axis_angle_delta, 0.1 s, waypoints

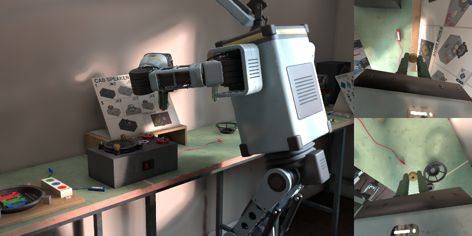R 420 -225 214, 0 1 -100, 77 -64 0, 22. L 479 110 212, 0 0 -100, 94 -33 0, 22. Base. Camera -761 1535 576, 62 -76 -22, -78 -63 0

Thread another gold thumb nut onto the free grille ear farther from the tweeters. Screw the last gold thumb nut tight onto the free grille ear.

right position: -0.1 0.0 0.1; rotation: 0.01 -0.38 -0.93 0.6; gripper: 0.0
left position: -0.1 0.0 0.1; gripper: 0.0
base: 1.4 6.5 7.3
